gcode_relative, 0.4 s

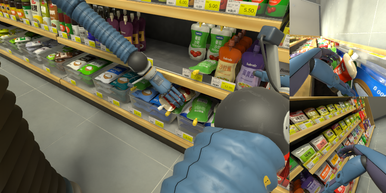R 798 -17 657, 45 86 -26, 89 -46 0, 116, tips 15 -27 139, 23 111 142, 6 111 142, -11 111 137. L 680 461 288, 51 30 -80, -45 89 4, 114, tips 15 23 140, 23 -106 142, 6 -106 142, -10 -107 137. Camera 468 -317 866, 10 81 -58, 99 -13 -2

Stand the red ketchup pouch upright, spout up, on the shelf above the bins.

T1 G91 G1 X0.2 Y0.5 Z-0.2
T2 G91 G1 X10.9 Y1.6 Z-14.8 A1.1 B1.5 C0.1 S97.8
T2 M100 (thumb) 0.3 -8.9 0.4
T2 M100 (index) -0.1 6.8 -0.1
T2 M100 (middle) -0.1 6.8 0.0
T2 M100 (ring) 0.1 6.9 -0.1
